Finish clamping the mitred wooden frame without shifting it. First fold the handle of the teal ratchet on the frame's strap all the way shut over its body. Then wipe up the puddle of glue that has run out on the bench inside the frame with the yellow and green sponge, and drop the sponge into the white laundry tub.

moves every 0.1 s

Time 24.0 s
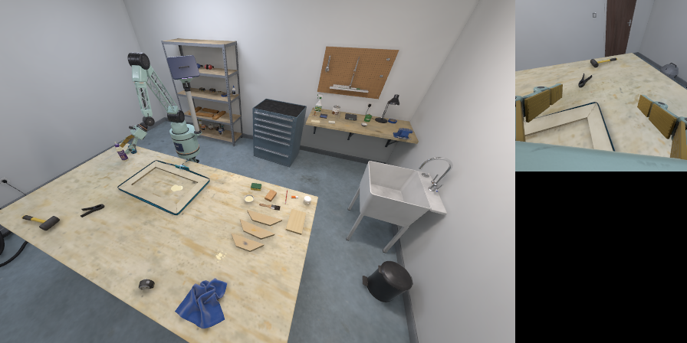C541 R199731589442551437431511572176e253576683

hold
B500499503
B500495510
B500490520
B500484531
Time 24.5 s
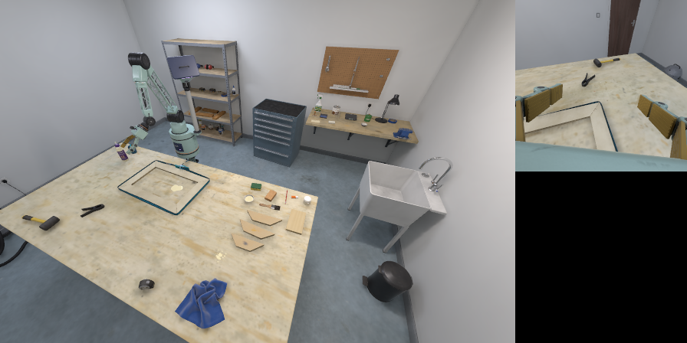C541 R202731588444551435429511570176e254576684

B499479541
B498475550
B498471557
B496467564
B493464569
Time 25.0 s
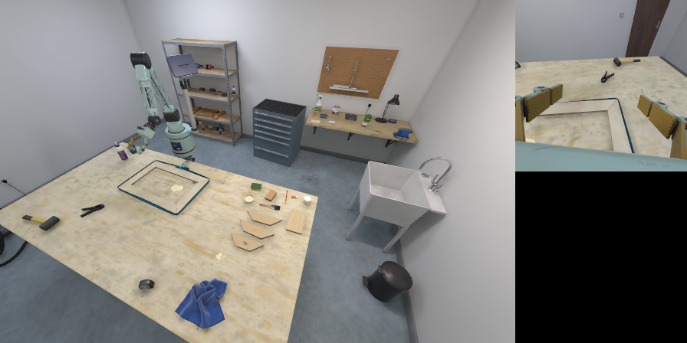C541 R226731584459551424416511553176e255577688

B491461573
B488460577
B485460579
B483461579
B481463577
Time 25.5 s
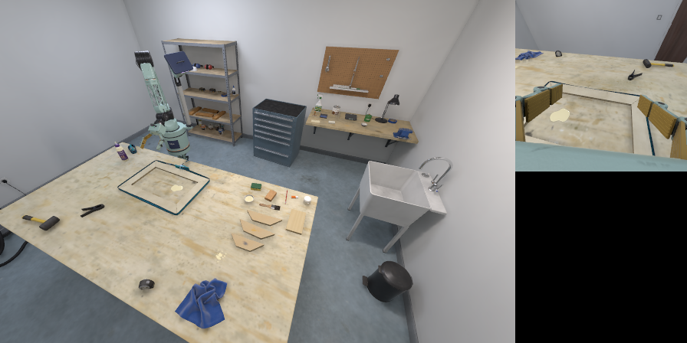C541 R258731594483551416404510526176e256577702

B480465575
B479468572
B479472567
B480476560
B482480552
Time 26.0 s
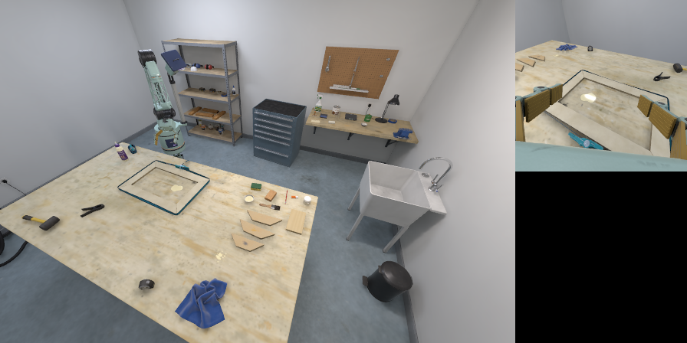C541 R284731615505551414401510500176e254577718

B484484544
B487489535
B490492526
B494495516
hold
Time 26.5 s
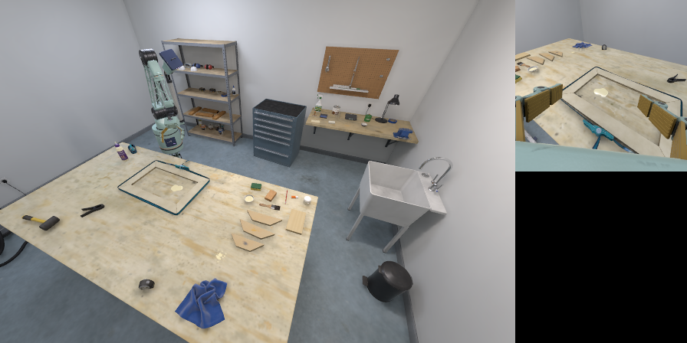C541 R294731627515551415401511489176e253577727

hold
R501502499500500500460 B500500500
R503510498502501501460
R507521495505501503460
R510532492507501504460
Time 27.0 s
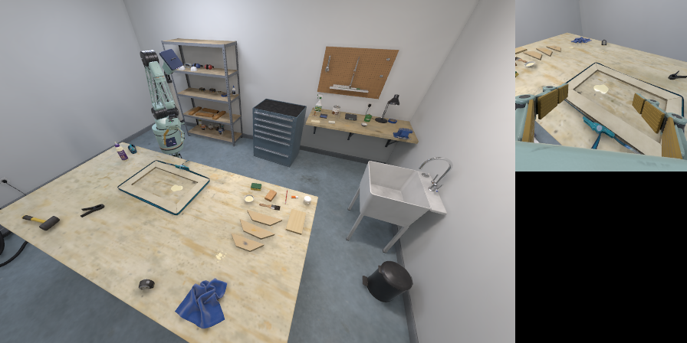C541 R296737625512556418401508491149e256579725

R511537491508501504460
R512539491508501504460
R512539490509502504460
R513539491509502503460
R513539491509501503460
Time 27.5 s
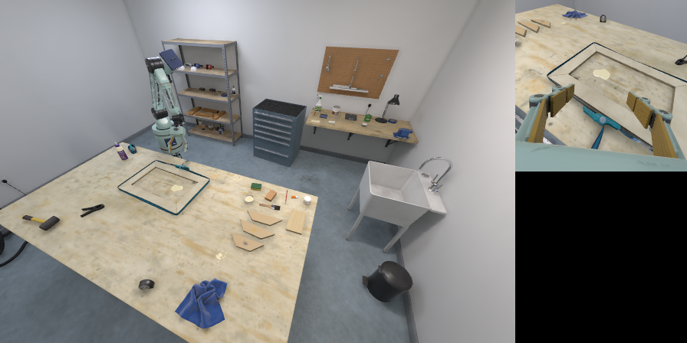C541 R302759620505568427400502496126e269589711

R512539491509501502460
R512539491509501501460
R512538491509500500460
R512538491509500500460
R510537491509501500460
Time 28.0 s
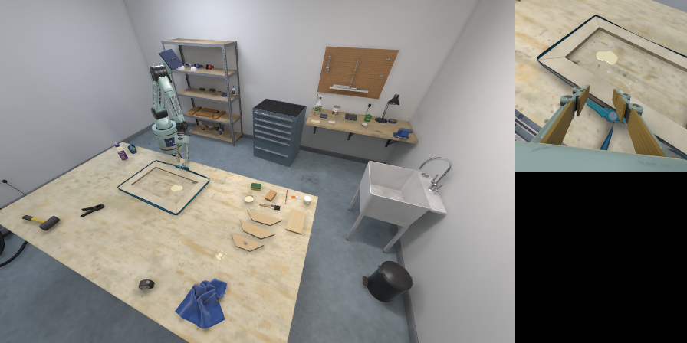C541 R309781615500579439400499498054e280602698

R510535492508501499460
R507529493505500499460
R503523494502499499468
R501520496
R501517497
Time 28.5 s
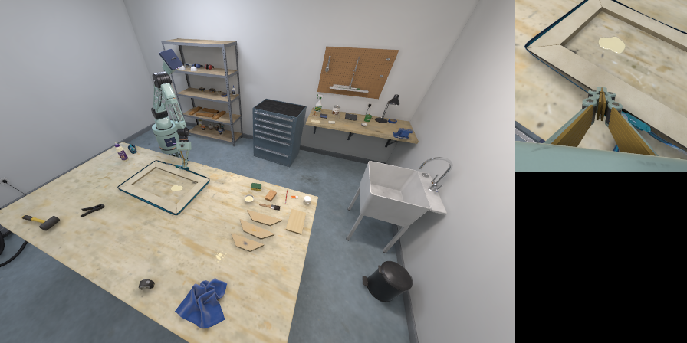C541 R312795611500583444400499499000e285613688

R504511503
R507505510
R509502515
R510503517
R509504521
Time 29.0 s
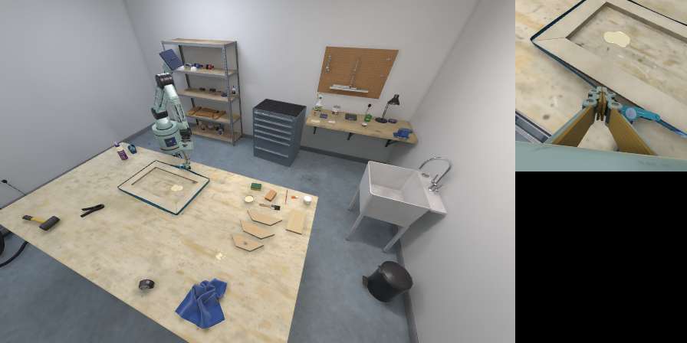C541 R316799618501583444400500499000e290616689

R508505526
R504504530
R498502531
R490500530
R483500527
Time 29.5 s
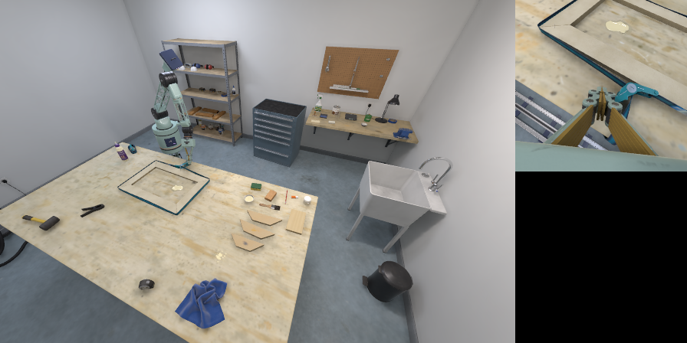C541 R315800634501582443400500498000e296615697

R478500523
R474500519
R471501515
R470501513
R469501511
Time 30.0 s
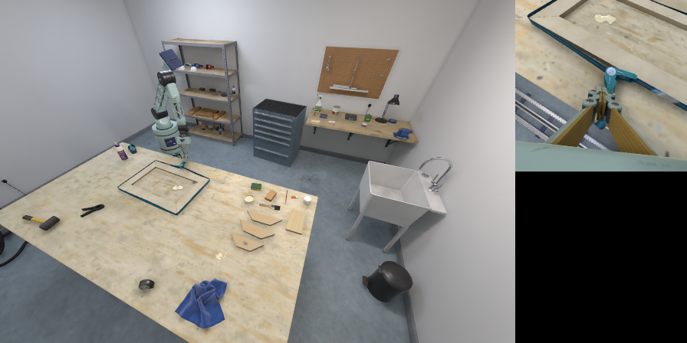C541 R301799643502582443400501498000e293612697

R469501509
R468501501
R470500495
R475501491
R483501490
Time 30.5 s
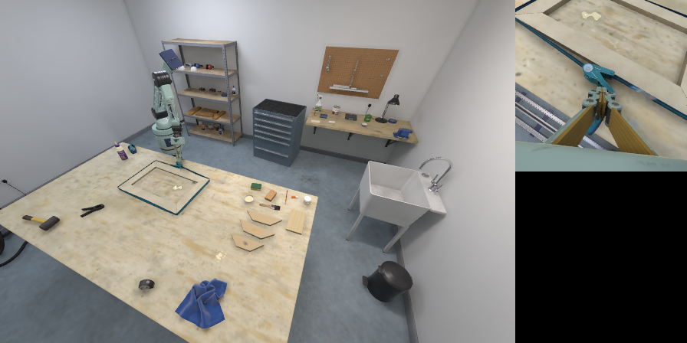C541 R284800642502583444400501498000e285612689

R488501491
R492500492
R496500496
R499497499
R501486503
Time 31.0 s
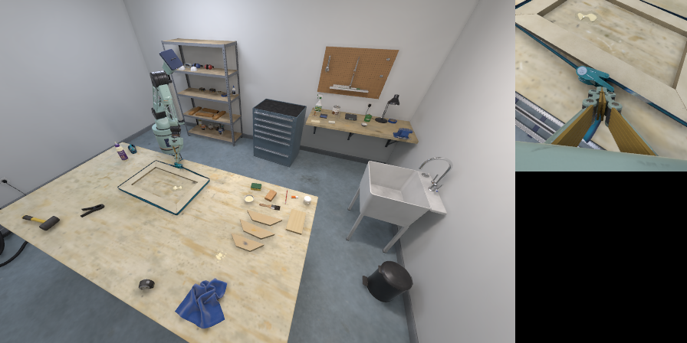C541 R282799640501583444400500499000e281611687

R503476506500500501540
R505475505500499502540
R507481500501497503540
R507489497504493506540
R506493497505490508540
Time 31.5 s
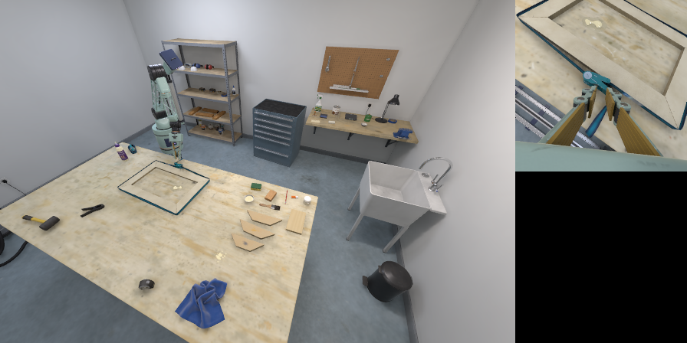C541 R285788641499584446401493491032e275600697

R507496495506489508540
R509497494506488508540
R509497493507487506540
R510498493507487505540
R509497492507486504527
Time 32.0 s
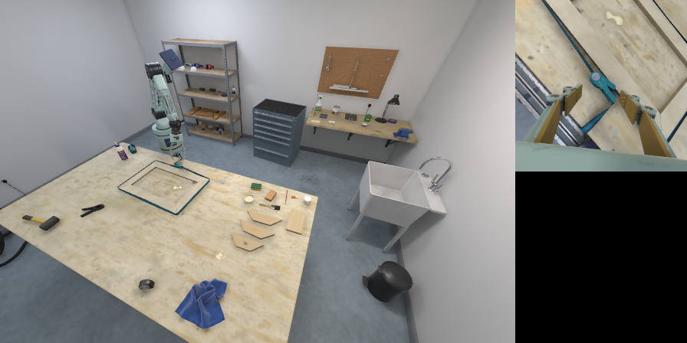C541 R289787637499590457408483466104e271597698

R510497492507485502500
R509497492507485500500
R509497492507485499500
R510496493506485498500
R510496491505485496500
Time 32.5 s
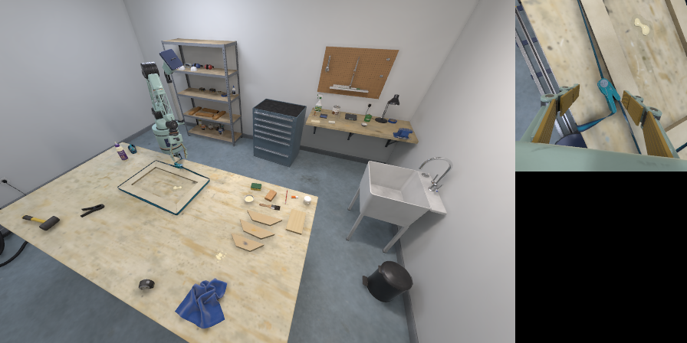C541 R294786634508594468420487442109e263596695

R509496493506486494500
R508496492507487493500
R509495492506485493500
R511495491503484493500
R511496491502484492500
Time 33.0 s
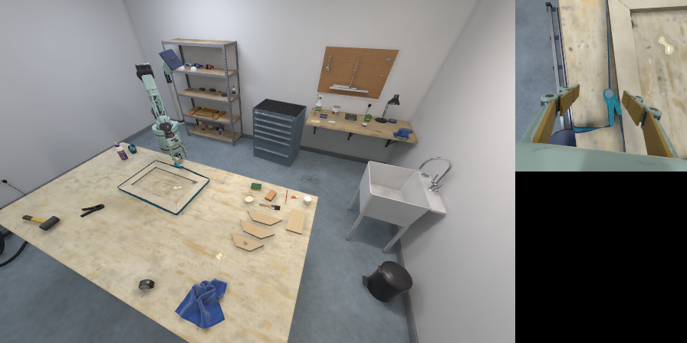C541 R300785630526595483441501419109e255597688

R511495491501483492500
R509496491499484491500
R509497492497485490500
R509497492496485490500
R509497492496485490500
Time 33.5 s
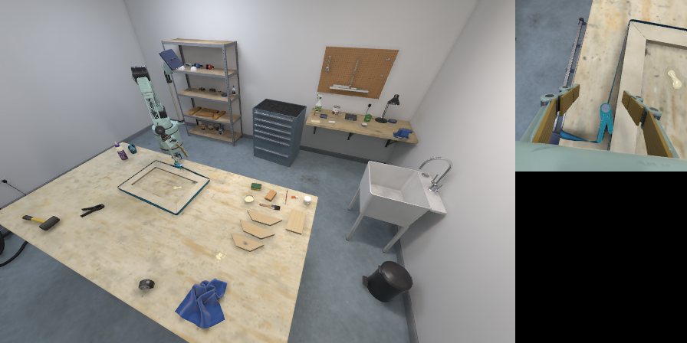C541 R305783625544589489468504405109e249600681

R509497493494486489500
R507498493493488490500
R504499496496493493500
R501501499499498497500
R500501501
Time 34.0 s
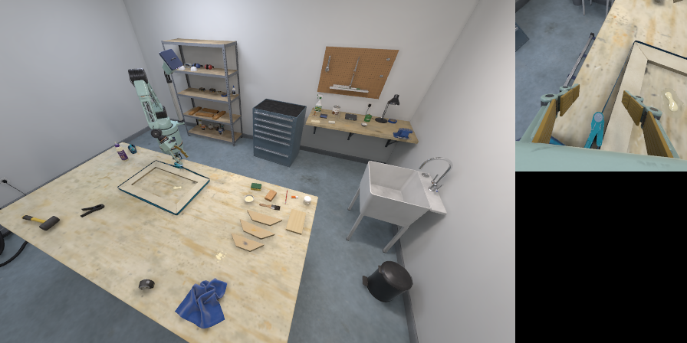C541 R308782623555583490483500402109e245603675

hold
hold
hold
B501501500
B505504500
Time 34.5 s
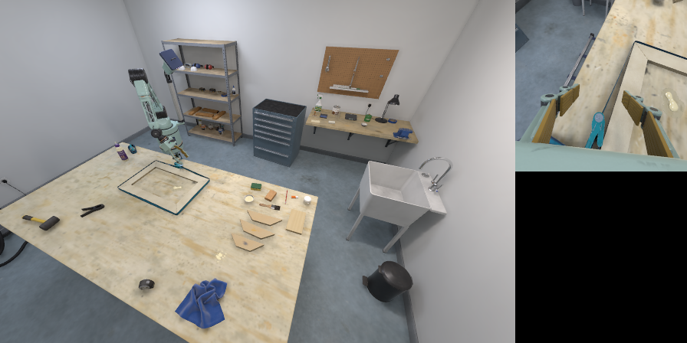C541 R308782623555583490482500402109e245603675

B510507500
B515511500
B519515500
B525519500
B530523500
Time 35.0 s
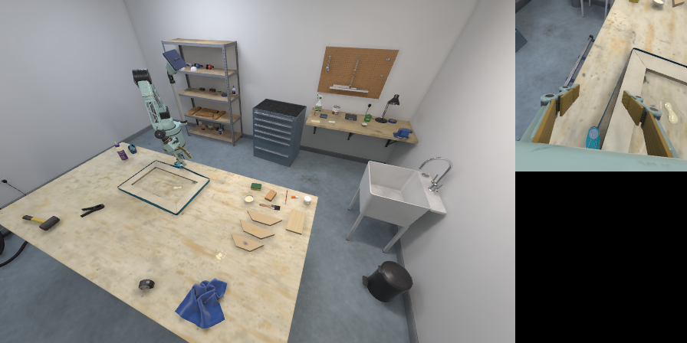C541 R320782618555583490482500402109e255603670

B534526500
B537528500
B541531500
B544534500
B547537500
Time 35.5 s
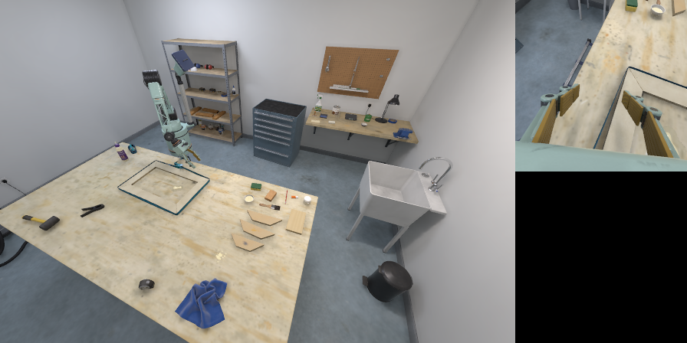C541 R347782608555583490482500402109e280603660

B551538499
B553540499
B554542500
B555542500
B557543500
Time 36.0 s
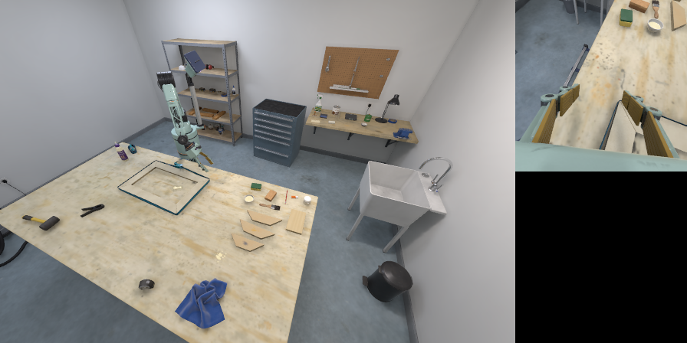C541 R377782595555583490482500402109e314603647

B557544500
B557544500
B557543500
B556543499
B555542499
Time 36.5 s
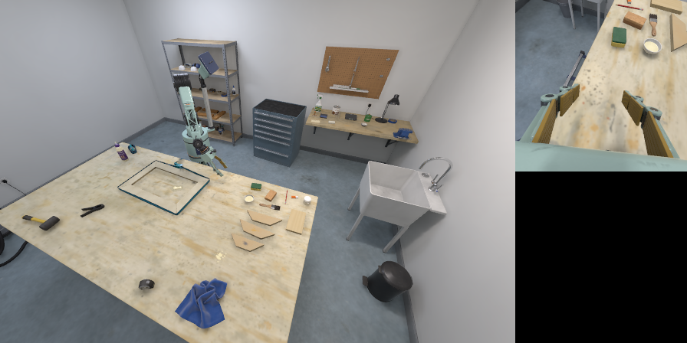C541 R418782578555583490482500402109e351603631

B553540500
B550539500
B547537500
B545534500
B542531500
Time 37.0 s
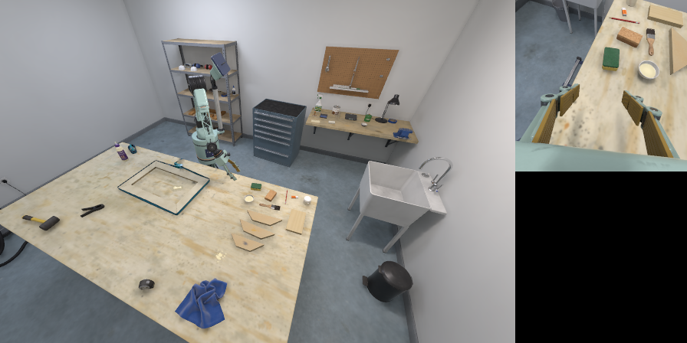C541 R449782566555583490482500402109e383603619

B538529500
B533527500
B529523500
B526519500
B521516500
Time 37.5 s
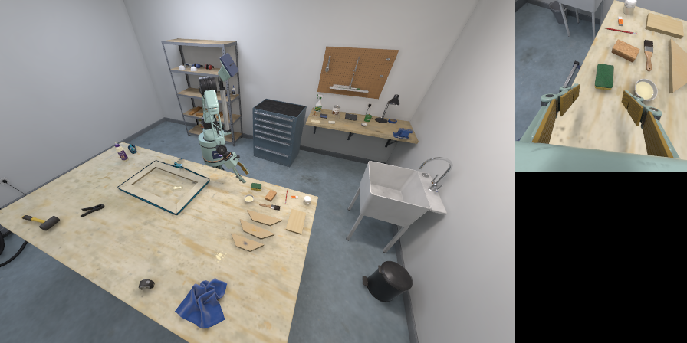C541 R468782558555583490482500402109e404603610

B516512500
B510508500
B505504499
hold
hold
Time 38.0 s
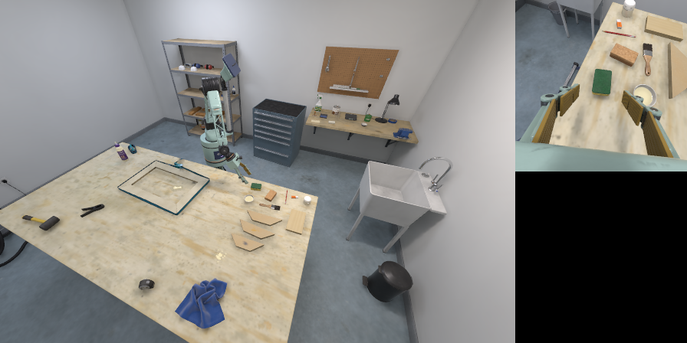C541 R473782556555583490482500402109e410603608

hold
hold
hold
R511511498500500500487
R522522494
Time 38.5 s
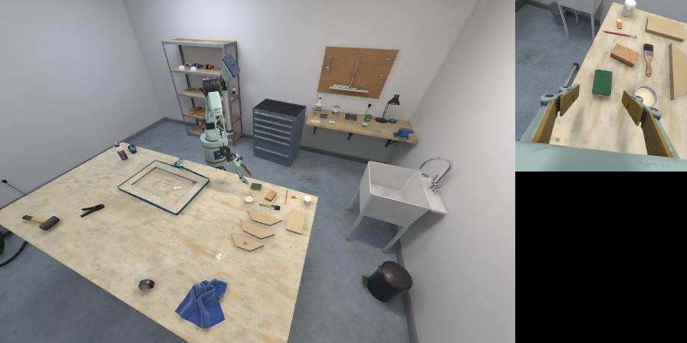C541 R474783556555583490482500402109e411605606

R527529492500499500500
R524527494
R521524495
R517522496
R513519497
